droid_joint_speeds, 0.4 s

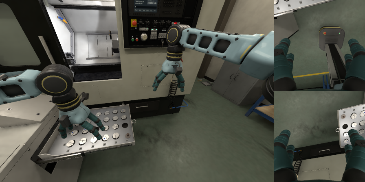R joints 131 16 -120 58 131 -98 -56, 546 -138 512, 0 0 -100, 0 100 0, 112, tips 19 -66 131, 19 66 131, -19 66 131, -19 -66 131. L joints 146 60 -123 127 121 -90 149, 352 213 418, 0 0 -100, 0 -100 0, 112, tips 19 66 131, 19 -66 131, -19 -66 131, -19 66 131. Torso joints 688. Base. Head 2 32. Camera 146 2 738, 84 3 -53, 4 -100 0

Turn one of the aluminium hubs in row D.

[0.00, 0.00, 0.00, 0.00, 0.00, 0.00, 0.00, 0.00, 0.000, 0.000, 0.000, 0.000, 0.000, 0.000, 0.000, 0.000, 0.000, 0.000, 0.000, 0.000, 0.00, 0.00, 0.00, 0.00, 0.00, 0.00, 0.00, 0.00, 0.000, 0.000, 0.000, 0.000, 0.000, 0.000, 0.000, 0.000, 0.000, 0.000, 0.000, 0.000, 0.000, 0.043, -0.025, 0.003, 0.00, 0.00]
